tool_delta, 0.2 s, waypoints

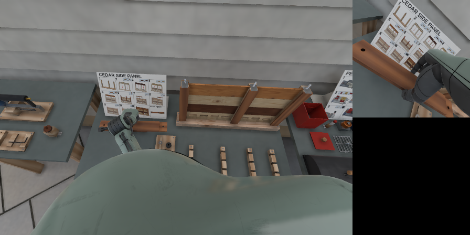R -250 842 440, 0 100 0, 1 0 100, 34, tips 20 19 148, 19 90 150, 8 54 75, -13 52 68. Base. Head -24 60. Camera 1688, 0 87 50, 100 0 0

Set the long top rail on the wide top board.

R461511463499500499485t501517497i502481497m500499501r500499500 B500500500
